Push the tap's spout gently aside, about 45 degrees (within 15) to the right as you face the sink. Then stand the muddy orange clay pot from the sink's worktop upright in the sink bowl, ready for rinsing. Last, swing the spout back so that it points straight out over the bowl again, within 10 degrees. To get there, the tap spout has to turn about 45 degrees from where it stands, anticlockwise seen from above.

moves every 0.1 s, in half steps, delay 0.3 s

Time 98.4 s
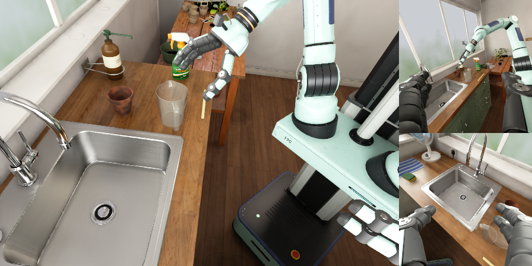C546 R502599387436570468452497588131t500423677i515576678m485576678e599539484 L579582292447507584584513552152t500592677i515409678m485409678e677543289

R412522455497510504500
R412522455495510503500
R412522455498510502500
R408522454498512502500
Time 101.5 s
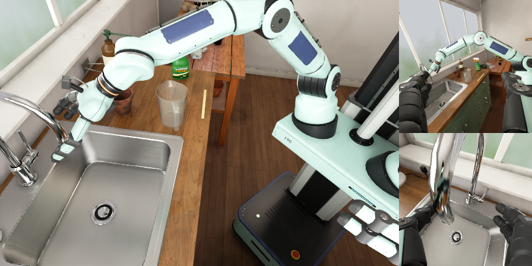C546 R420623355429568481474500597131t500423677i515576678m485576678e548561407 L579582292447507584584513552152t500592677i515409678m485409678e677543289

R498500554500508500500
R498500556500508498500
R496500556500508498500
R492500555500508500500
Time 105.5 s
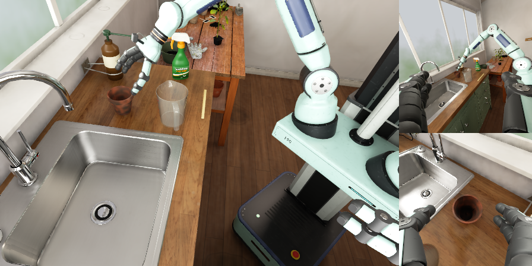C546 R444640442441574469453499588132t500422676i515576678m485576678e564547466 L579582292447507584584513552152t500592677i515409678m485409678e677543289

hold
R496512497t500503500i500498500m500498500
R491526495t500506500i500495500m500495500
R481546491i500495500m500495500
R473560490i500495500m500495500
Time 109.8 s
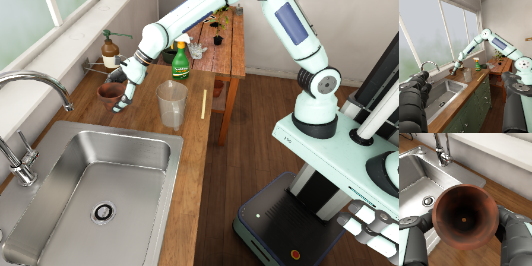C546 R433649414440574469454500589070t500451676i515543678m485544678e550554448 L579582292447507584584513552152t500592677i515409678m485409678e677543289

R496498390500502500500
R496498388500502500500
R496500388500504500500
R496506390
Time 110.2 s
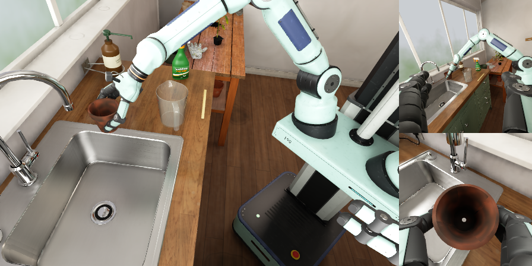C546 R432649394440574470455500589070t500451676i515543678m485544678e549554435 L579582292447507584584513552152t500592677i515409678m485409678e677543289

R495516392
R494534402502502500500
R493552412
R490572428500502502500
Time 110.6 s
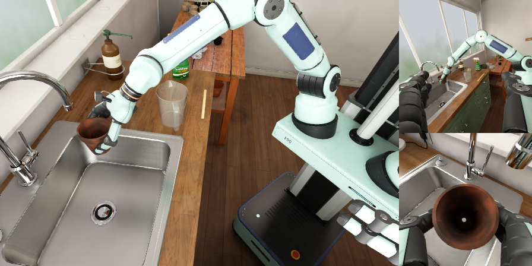C546 R431650370440574471457501590070t500451676i515543678m485544678e548558416 L579582292447507584584513552152t500592677i515409678m485409678e677543289

R489586448
R490596468
R490600482
R491602493
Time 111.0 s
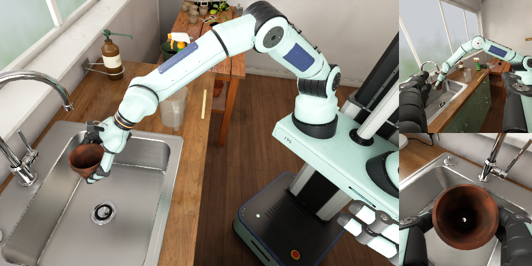C546 R429662350439575472458500591070t500451676i515543678m485544678e544572397 L579582292447507584584513552152t500592677i515409678m485409678e677543289

R490602497
R490594499
R492582499
R494566499
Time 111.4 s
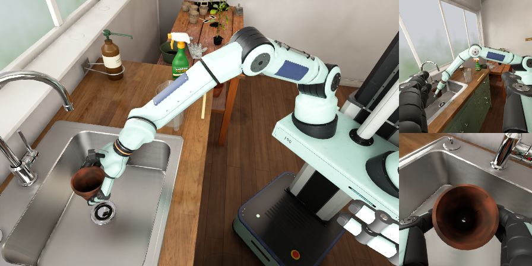C546 R427683346439574472458500591070t500451676i515543678m485544678e538586393 L579582292447507584584513552152t500592677i515409678m485409678e677543289

R496554499
R496538499
R498524500
R500510500
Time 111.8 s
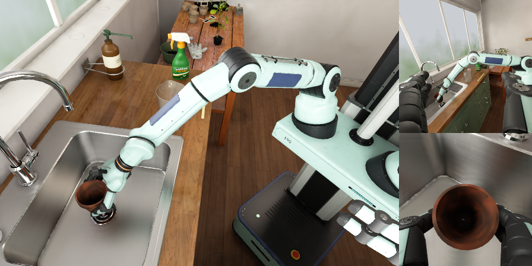C546 R425699346439574472458500591070t500451676i515543678m485544678e534595393 L579582292447507584584513552152t500592677i515409678m485409678e677543289

hold
hold
hold
R500502500
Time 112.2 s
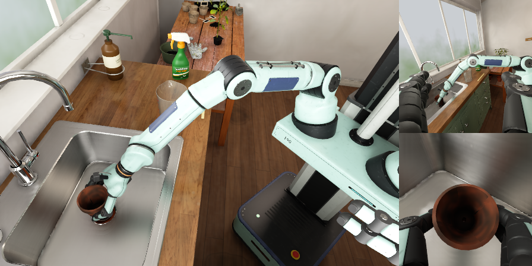C546 R424705345439574472458500591070t500451676i515543678m485544678e533600393 L579582292447507584584513552152t500592677i515409678m485409678e677543289

R500508500
R500512500
R500510500
R502508500
R502510502
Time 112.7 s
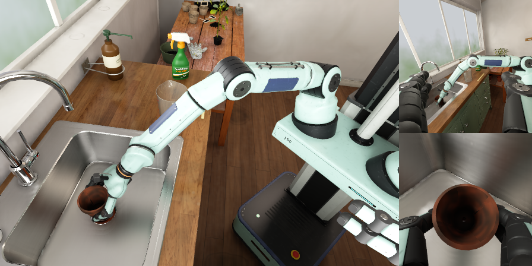C546 R424706345439574472458500591070t500451676i515543678m485544678e532601393 L579582292447507584584513552152t500592677i515409678m485409678e677543289

R502512502
R500510500
R500510498
R502498500
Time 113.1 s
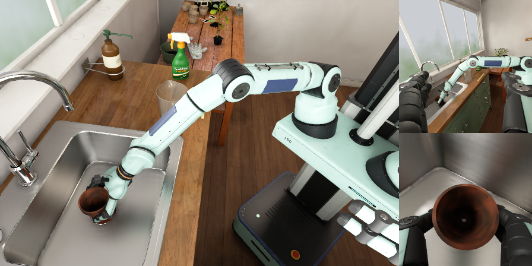C546 R424709346439574472458500591070t500451676i515543678m485544678e532603393 L579582292447507584584513552152t500592677i515409678m485409678e677543289

hold
hold
hold
hold
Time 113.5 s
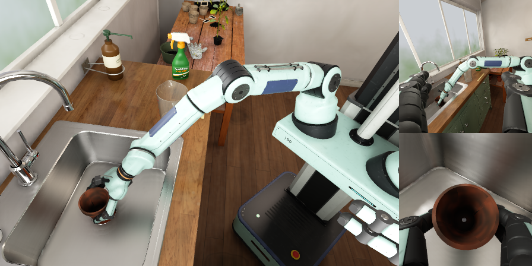C546 R424709346439574472458500591070t500451676i515543678m485544678e532604393 L579582292447507584584513552152t500592677i515409678m485409678e677543289

hold
Rt500507499i500493499m500494499
Rt500501500i500499500m500499500
Rt500499500i500501500m500501500
hold
Rt500499500i500501500m500501500
Rt500499500i500501500m500501500
R500500500t500495500i500505500m500506500
Rt500491500i500511500m500510500
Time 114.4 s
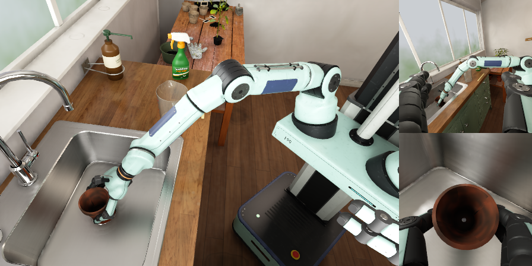C546 R424709346439574472458500591074t500449676i515545678m485546678e532603393 L579582292447507584584513552152t500592677i515409678m485409678e677543289

Rt500487500i500513500m500512500
Rt500485500i500513500m500512500
Rt500491500i500509500m500509500
Rt500498500
Rt500503500
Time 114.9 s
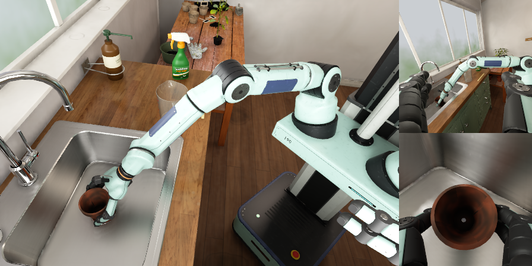C546 R424709346439574472458500591100t500435676i515558678m485558678e532604393 L579582292447507584584513552152t500592677i515409678m485409678e677543289

hold
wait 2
R506488503t500499500i500502500m500502500
R513472506t500496500i500506500m500506500
R525450510t500492500i500509499m500509499
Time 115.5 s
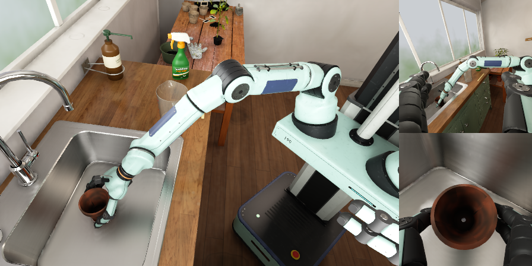C546 R424709346439574472458500591106t500434676i515563678m485563678e532604393 L579582292447507584584513552152t500592677i515409678m485409678e677543289

R532434515t500490500i500511499m500511499
R535416521t500488500i500511500m500511500
R538404528500502500500t500491500i500509500m500509500
R535398535
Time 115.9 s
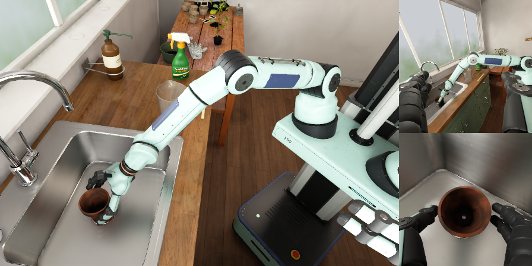C546 R428702347439574472458500591118t500429677i515569678m485569678e533597394 L579582292447507584584513552152t500592677i515409678m485409678e677543289

R528398541500502500500
R519400547500502502500
R513400552500502502500
R508400556498504502500
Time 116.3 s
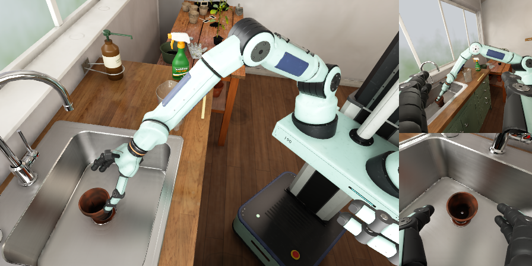C546 R436680354438573472459500591139t500418677i515580678m485580678e542572401 L579582292447507584584513552152t500592677i515409678m485409678e677543289

R506400557497504504500
R506402555499504504500
R504402555499502504500
R499404550499502504500
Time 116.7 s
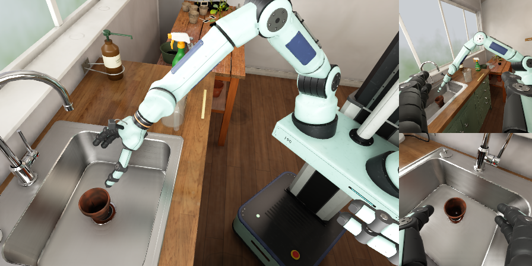C546 R438659365435571472461500592139t500418676i515580678m485580678e550557411 L579582292447507584584513552152t500592677i515409678m485409678e677543289

R487406549499504504500
R469416532
R449426517498502502500
R434446498
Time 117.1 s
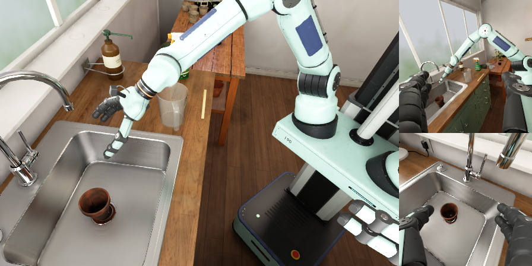C546 R438641375433569473462500593139t500418676i515580678m485580678e557549417 L579582292447507584584513552152t500592677i515409678m485409678e677543289

R425464489500502502500
R428480481
R438488479
R456494484
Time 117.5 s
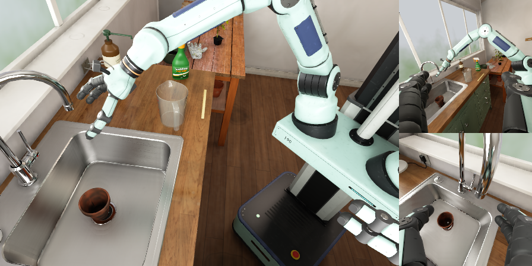C546 R427627378432568473464501593139t500418676i515580678m485580678e557549418 L579582292447507584584513552152t500592677i515409678m485409678e677543289

R471496490
R485496494
hold
R500500500
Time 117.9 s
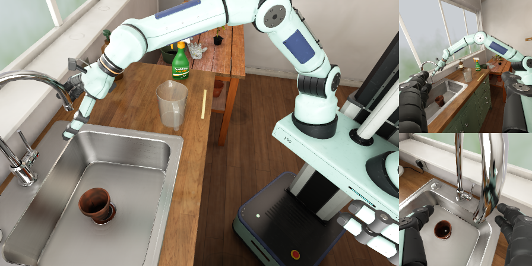C546 R415625374432568474464500593139t500418676i515580678m485580678e548559411 L579582292447507584584513552152t500592677i515409678m485409678e677543289

hold
hold
R503500492
R509500483
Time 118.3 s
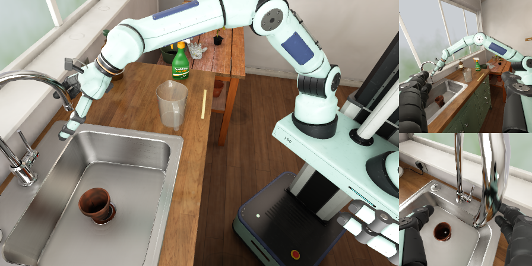C546 R414625373431568474464500593139t500418677i515580678m485580678e547560411 L579582292447507584584513552152t500592677i515409678m485409678e677543289

R514500472
R517498464500498500500
R522498459500496500500
R527500455500494500500
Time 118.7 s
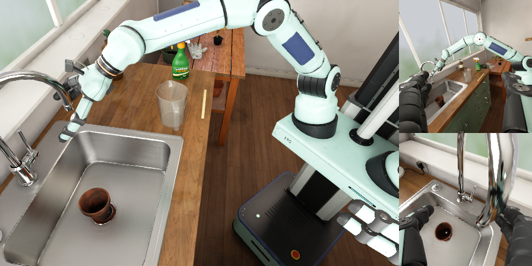C546 R416625370431568474464500593139t500418677i515580678m485580678e548559409 L579582292447507584584513552152t500592677i515409678m485409678e677543289

R531500452500494500500
R532500448500492500500
R528500447500492500500
R524500445500492500500i500499501
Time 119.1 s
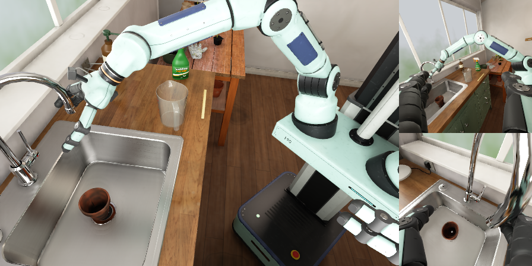C546 R420625363432568471461500592139t500418677i515581678m485580678e551558407 L579582292447507584584513552152t500592677i515409678m485409678e677543289

R520500444500492500500
R518500442500490500500
R514500443500492500500
R510500445500492500500
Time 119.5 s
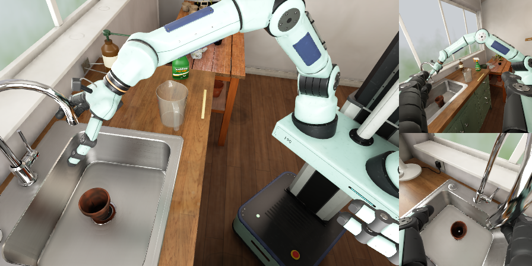C546 R426625351434568468457500590140t500418676i515581678m485580678e554557403 L579582292447507584584513552152t500592677i515409678m485409678e677543289

R506500446500492500500
R503500454500494502500i500499500
R501500466500496502500
R501498478
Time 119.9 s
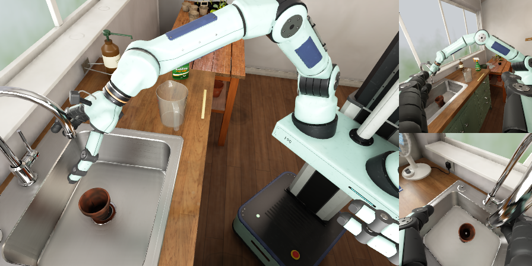C546 R429625340436567464451500587139t500418676i515581678m485580678e554558399 L579582292447507584584513552152t500592677i515409678m485409678e677543289

R500498488500498500500i500499500
hold
hold
hold
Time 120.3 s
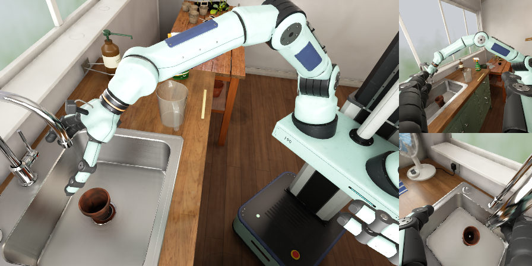C546 R429625333436567462449500586139t500418676i515580678m485580678e553561395 L579582292447507584584513552152t500592677i515409678m485409678e677543289

R511498510
R521494519
R538486534i500501500
R552480546
R569476554
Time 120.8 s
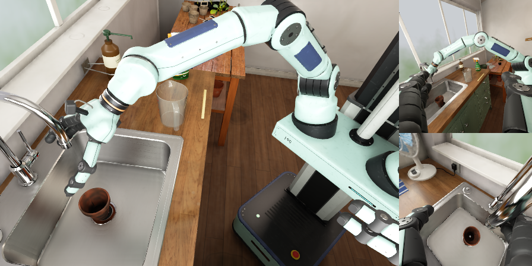C546 R430625334436567462449500586139t500418676i515579678m485580678e555559397 L579582292447507584584513552152t500592677i515409678m485409678e677543289

R580472558
R583472556
R578472550
R567478542
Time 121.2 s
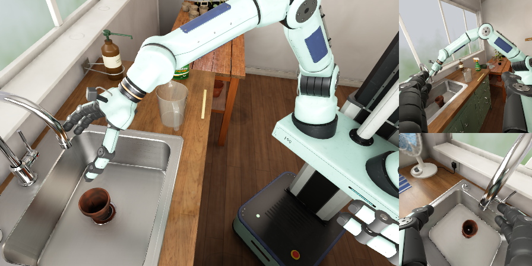C546 R440621342436567462449500586139t500418676i515580678m485580678e562549404 L579582292447507584584513552152t500592677i515409678m485409678e677543289

R554482532
R537488522
R524492514
R511496508
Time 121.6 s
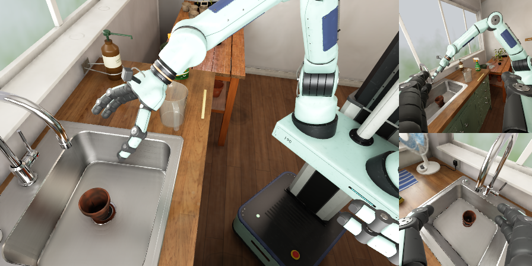C546 R456615352436566462449500586139t500418676i515580678m485580678e575537415 L579582292447507584584513552152t500592677i515409678m485409678e677543289

hold
hold
hold
hold
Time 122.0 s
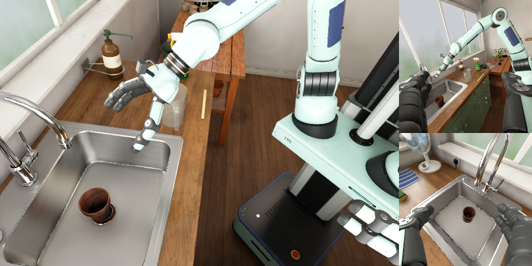C546 R462614356436567462449500586139t500418676i515580678m485580678e580534419 L579582292447507584584513552152t500592677i515409678m485409678e677543289

R500500500
hold
hold
hold
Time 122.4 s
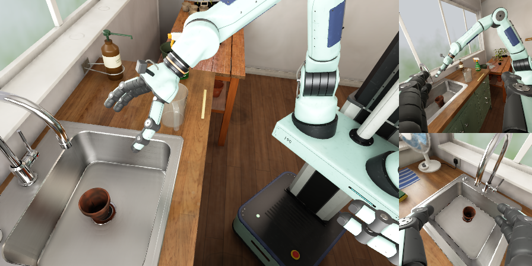C546 R462614356436567462449500586139t500418676i515580678m485580678e580534419 L579582292447507584584513552152t500592677i515409678m485409678e677543289

hold
hold
hold
hold
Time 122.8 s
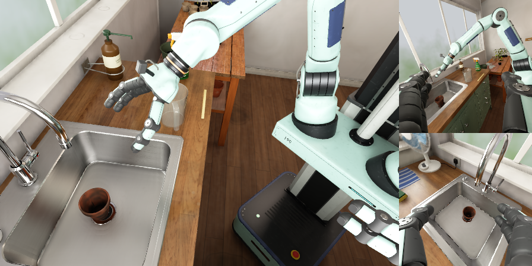C546 R462614356436567462449500586139t500418676i515580678m485580678e580534419 L579582292447507584584513552152t500592677i515409678m485409678e677543289

done
